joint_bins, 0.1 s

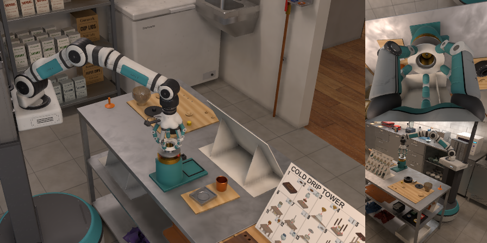R joints 45 49 59 0 72 -85, 551 -485 992, 0 0 -100, 77 64 0, 70, tips 0 -42 146, 42 -14 146, 26 36 146, -26 35 146, -42 -14 146. Torso joints 662. Base. Camera -20 -2019 2146, 32 78 -54, 93 -37 1

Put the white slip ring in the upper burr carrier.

128 129 129 128 126 128 90 128 128 128 128 128 128 128 128 128 128 128 128 128 128 128 128 128 128 128
